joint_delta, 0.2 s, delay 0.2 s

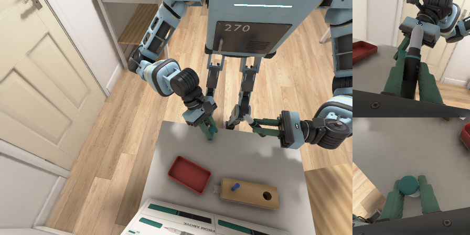R joints 58 36 -40 121 -129 75 0, 489 -101 49, 37 52 -77, 82 -58 0, 23. L joints 53 30 -35 99 -62 57 -74, 475 36 109, -1 -100 -4, -100 1 -1, 22. Torso joints 399. Base. Camera 788 -142 614, -51 -15 -85, -18 98 -6

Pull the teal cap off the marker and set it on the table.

R493499497494495491495477 L500500500499500501499478
